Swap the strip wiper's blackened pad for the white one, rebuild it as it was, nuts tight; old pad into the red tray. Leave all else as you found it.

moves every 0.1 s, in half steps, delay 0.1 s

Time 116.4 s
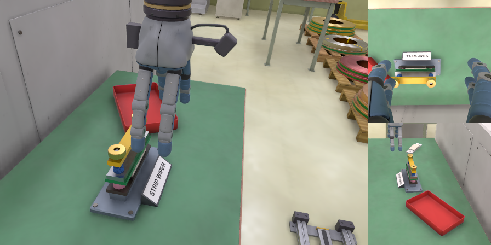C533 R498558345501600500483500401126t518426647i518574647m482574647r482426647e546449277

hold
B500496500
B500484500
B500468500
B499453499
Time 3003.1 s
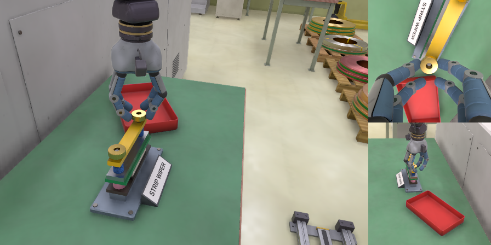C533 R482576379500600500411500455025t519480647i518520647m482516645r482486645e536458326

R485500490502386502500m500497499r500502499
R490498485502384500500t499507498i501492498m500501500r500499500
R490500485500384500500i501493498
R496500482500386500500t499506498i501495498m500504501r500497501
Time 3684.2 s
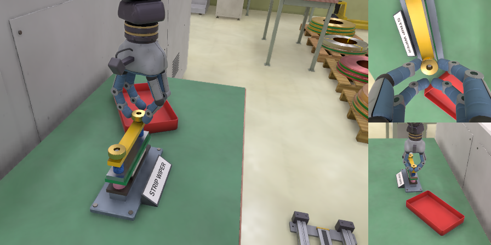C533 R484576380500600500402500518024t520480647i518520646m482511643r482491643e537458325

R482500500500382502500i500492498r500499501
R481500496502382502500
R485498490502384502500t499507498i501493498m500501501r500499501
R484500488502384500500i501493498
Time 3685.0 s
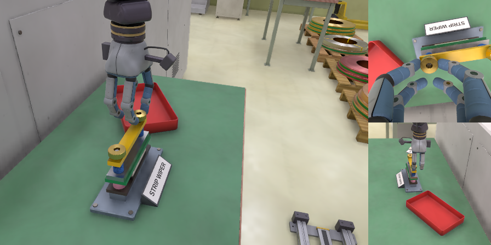C533 R479576376500600500488500401026t519479647i518521646m482514645r482487645e535458324

R504500483502394500500t499508497i501493498m500498499r500502499
R502500486502416500500t500511497i501489497m500493498r500507498
R503500492500446500500t500510497i501490497m500495499r500505499
R502498496500474500500t500508498i501491498m500498500r500502500
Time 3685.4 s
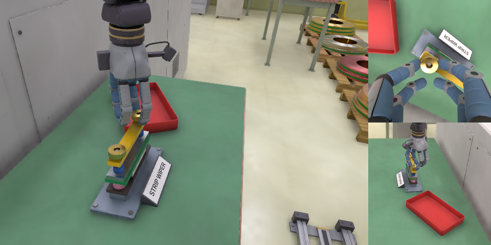C533 R479576373500600501553501415025t519480647i518520646m482512644r482489644e536457322

R502500498t499509497i501491497r500501500
Rt499506498i501493498m500503501r500497501
Ri501494498
R500500500498504500500t500503499i500497499m500501500r500499500
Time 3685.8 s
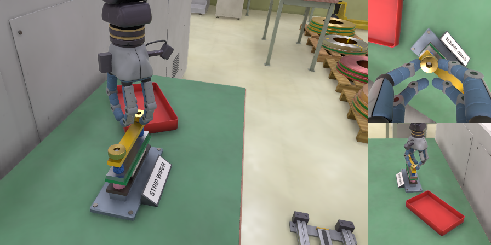C533 R480576373500600501558500419025t519479647i518520646m482512644r482489644e536457322

R500500500498510500500t500501500i500500501m500498500r500501500
R498500502500522500500t501500500i500501500m500499499
R496500504500536500500t500499500i500501500r500500499
R497500508500558500500i500501500m500501500r500499500
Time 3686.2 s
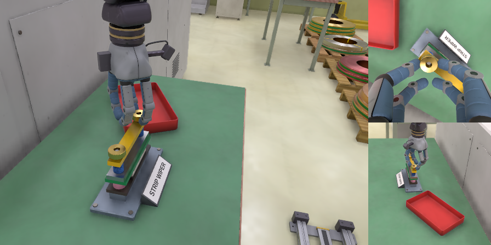C533 R479576374500600500546500411028t519478647i518522647m482511644r482490644e536457322

R498500514500588500500t500499500i500502500m500502501r500498500
R500500516498608500500t500496500i500505500m500506501r500494501
R500500518498614500500t500493499i500508500m500513502r500486502
R504500518498616500500t500494499i500506500m500513502r500486502
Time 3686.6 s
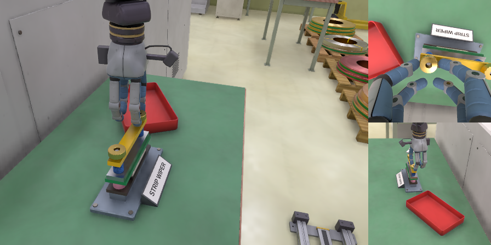C533 R479576377499600500479500402036t519474647i518526647m482517645r482484645e535458324

R508502515500616498500t500498500i500503500m500510502r500489502
R512502513500616498500m500506501r500494501
R513500511498616500500t499501500i500499500r500496501
R515500508498616500500m500502500
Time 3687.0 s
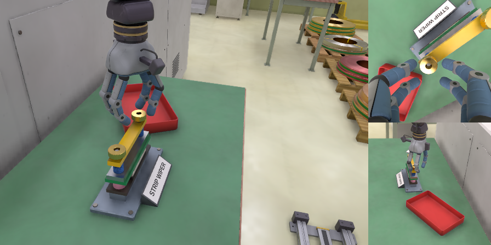C533 R481576379500600500415500448041t519472647i518529647m482527646r482473646e536458326

R517500506500616500500
R518500502500616500500
R518498498500616500500
R515500494498616500500
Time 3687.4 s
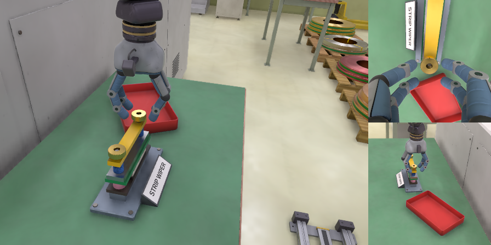C533 R484576380500600500403500526040t518472647i518528647m482528646r482472647e538457325

R515502492498616500500
R515500490498616500500
R511500487500616500500
R506500483500616498500
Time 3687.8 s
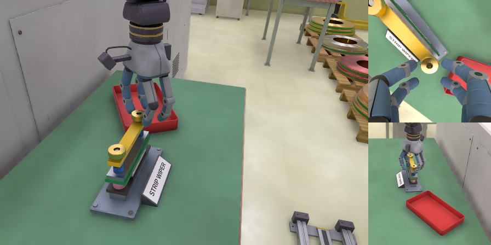C533 R487576378500600500453499588040t518472647i518528647m482528646r482472647e540456324

R504500481498616498500
R500500482498616500500
R498500482500616500500
R494500485500616500500
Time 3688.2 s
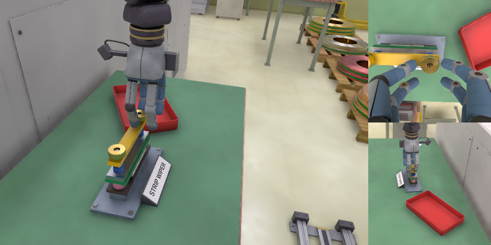C533 R487576374500600500531500595040t518472647i518528647m482528646r482472647e540455322

R490500487498616500500
R486500487498616500500
R485502490498616500500
R483500494500616500500
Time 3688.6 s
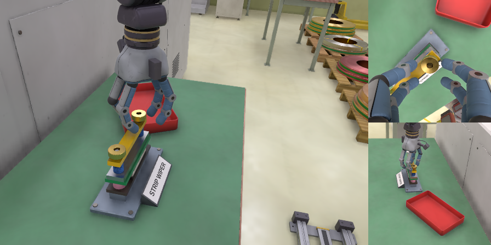C533 R486576372500600500586500552040t518472647i518528647m482528646r482472647e540455321

R484500498500616500500
R482500500500616500500
R482500502498616500500
R486500504498592500500
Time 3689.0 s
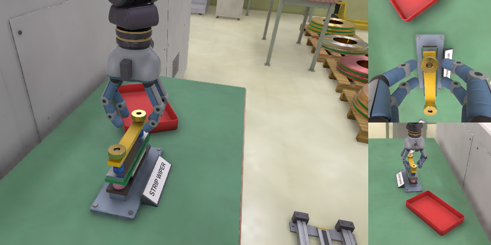C533 R482576372500600500593500464040t518472647i518528647m482528646r482472647e537456321

R494500503500548500500
hold
hold
hold
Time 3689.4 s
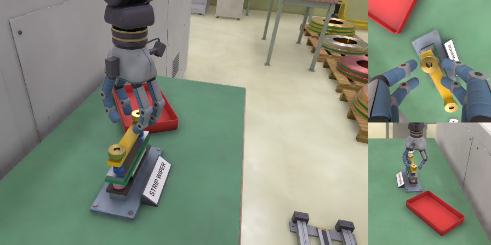C533 R481576372500600501583501445040t518472647i518528647m482528646r482472647e537456321

Rt500504500i500496500m500497500r500504500
Rt500505500i500494500m500495500r500505500
Rt500505500r500505500
Rt500505500i500494500m500495500r500505500
Rt500505500i500495500m500495500r500505500
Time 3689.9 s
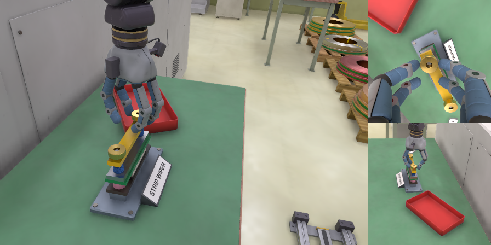C533 R481576372500600501583501445029t518477647i518522647m482523646r482477647e537456321

Rt500505500m500495500r500505500
Rt500503499i500495498m500497499r500504499
Rt500507497i500488496m500492497r500509497
Rt500511495i500482493m500487494r500514494
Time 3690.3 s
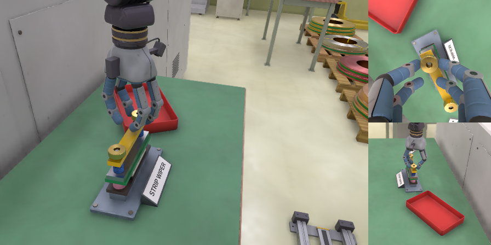C533 R481576372500600501583501445026t518479647i518521647m482519646r482482646e537456321

hold
R500500500500496500500t500513496i500482493m500491497r500509496
R502500500500486500500r500504499
R504498498500470500500
